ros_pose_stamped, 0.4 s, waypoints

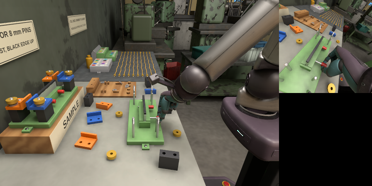R 409 -11 43, 26 0 -97, -1 -100 0, 3, tips 15 33 124, 16 57 126, 7 45 63, -10 42 56, -22 41 51. Base. Camera 502 531 408, -3 -90 -44, -100 2 1
pose: {position: {x: 0.4093, y: -0.0112, z: 0.0435}, orientation: {x: 0.991, y: -0.004, z: 0.131, w: 0.000}}
gripper: {position: 0.0035}
thumb: {thumb_x: 0.0151, thumb_y: 0.0325, thumb_z: 0.1241}
index: {index_x: 0.0158, index_y: 0.0572, index_z: 0.1256}
middle: {middle_x: 0.0067, middle_y: 0.0447, middle_z: 0.0632}
ring: {ring_x: -0.0100, ring_y: 0.0425, ring_z: 0.0561}
little: {little_x: -0.0216, little_y: 0.0414, little_z: 0.0508}
base: {forward: 0.0000, left: 0.0000, turn_left: 0.000}

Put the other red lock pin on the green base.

pose: {position: {x: 0.4353, y: -0.0118, z: 0.0435}, orientation: {x: 0.991, y: -0.004, z: 0.131, w: 0.000}}
gripper: {position: 0.0000}
thumb: {thumb_x: 0.0159, thumb_y: 0.0437, thumb_z: 0.1210}
index: {index_x: 0.0182, index_y: 0.0460, index_z: 0.1215}
middle: {middle_x: 0.0066, middle_y: 0.0442, middle_z: 0.0637}
ring: {ring_x: -0.0096, ring_y: 0.0413, ring_z: 0.0572}
little: {little_x: -0.0209, little_y: 0.0406, little_z: 0.0515}
base: {forward: -0.0007, left: -0.0003, turn_left: 0.000}
